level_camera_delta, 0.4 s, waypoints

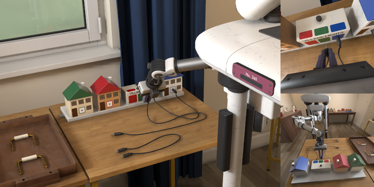R -6 827 1717, -24 82 52, 91 0 41, 11. Base. Camera 878, -2 42 91, 100 4 0

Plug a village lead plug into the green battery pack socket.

R495499506500500500489 B500500500
